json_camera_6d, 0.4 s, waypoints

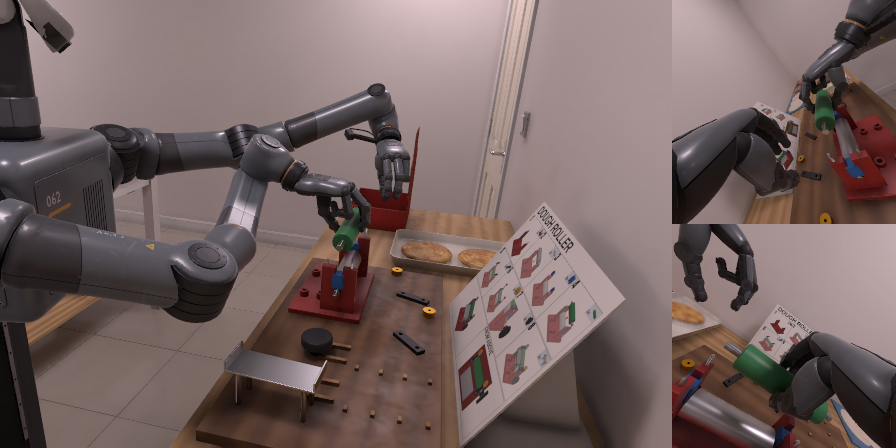R 29 5 946, 37 89 25, 90 -28 -34, 32, tips 17 22 124, 26 70 125, 6 70 124, -14 43 57. L 119 -70 1072, 0 100 -2, -17 2 98, 34, tips 17 -21 124, 26 -72 125, 6 -72 125, -13 -40 66. Camera 509, 7 -94 -33
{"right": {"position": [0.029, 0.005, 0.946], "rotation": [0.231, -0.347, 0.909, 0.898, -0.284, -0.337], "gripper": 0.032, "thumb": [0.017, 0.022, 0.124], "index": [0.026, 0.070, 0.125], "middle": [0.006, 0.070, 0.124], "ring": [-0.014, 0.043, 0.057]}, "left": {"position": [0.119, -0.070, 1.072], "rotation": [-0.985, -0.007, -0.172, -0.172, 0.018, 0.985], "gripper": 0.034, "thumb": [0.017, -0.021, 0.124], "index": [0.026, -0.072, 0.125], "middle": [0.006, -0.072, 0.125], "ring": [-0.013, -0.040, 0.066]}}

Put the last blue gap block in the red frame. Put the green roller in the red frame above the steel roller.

{"right": {"position": [0.025, 0.026, 0.979], "rotation": [0.230, -0.330, 0.916, 0.906, -0.271, -0.325], "gripper": 0.017, "thumb": [0.024, 0.074, 0.097], "index": [0.023, 0.040, 0.113], "middle": [0.006, 0.044, 0.112], "ring": [-0.013, 0.043, 0.057]}, "left": {"position": [0.125, -0.070, 1.074], "rotation": [-0.978, 0.003, -0.210, -0.210, 0.043, 0.977], "gripper": 0.034, "thumb": [0.017, -0.021, 0.124], "index": [0.026, -0.072, 0.125], "middle": [0.006, -0.072, 0.125], "ring": [-0.013, -0.040, 0.066]}}
